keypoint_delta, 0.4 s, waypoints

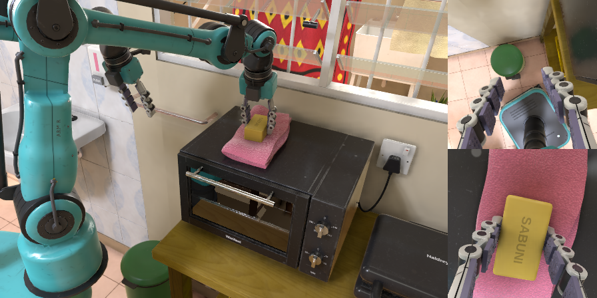R 100 476 874, 9 97 24, 93 0 -38, 50. L -223 454 925, 17 94 30, 87 0 -49, 51. Camera 784, 1 54 84, 100 -1 0

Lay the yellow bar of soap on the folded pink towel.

R500502501482500508521499492 L500500500
